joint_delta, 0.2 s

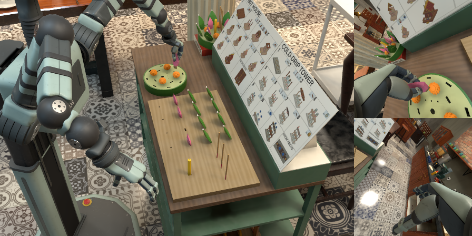R joints 155 -18 -61 118 -61 -15 -7, 444 -331 438, 0 0 -100, 100 0 0, 81, tips 13 -10 103, 18 89 104, 3 90 105, -11 90 102. L joints 152 56 -41 97 14 3 -5, 303 630 140, -8 -17 -98, -41 -89 19, 6, tips 13 -29 105, 20 -48 105, 6 -47 106, -8 -34 53. Torso joints 791. Base. Camera 695 -875 1214, -19 71 -68, 97 24 -2

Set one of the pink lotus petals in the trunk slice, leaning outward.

R501500500500500499501500 L487532464442410464386494t500496499i501501500m499502499r500500500 B500500500
